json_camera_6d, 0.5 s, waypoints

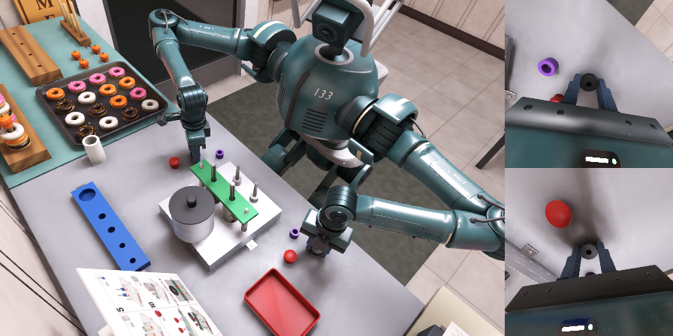R -175 -45 1005, -9 64 76, -28 -75 60, 31. L 164 206 834, -8 63 77, 87 42 -25, 30. Base. Camera 771, 8 -64 -76
{"right": {"position": [-0.175, -0.045, 1.005], "rotation": [-0.955, 0.163, -0.246, -0.282, -0.750, 0.598], "gripper": 0.031}, "left": {"position": [0.164, 0.206, 0.834], "rotation": [0.480, -0.653, 0.585, 0.873, 0.417, -0.251], "gripper": 0.030}, "base": [0.000, 0.000, 0.000]}

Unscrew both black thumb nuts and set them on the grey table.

{"right": {"position": [-0.175, -0.043, 1.007], "rotation": [-0.955, 0.165, -0.246, -0.283, -0.750, 0.597], "gripper": 0.021}, "left": {"position": [0.164, 0.207, 0.836], "rotation": [0.477, -0.656, 0.585, 0.875, 0.416, -0.248], "gripper": 0.021}, "base": [0.000, 0.000, 0.000]}
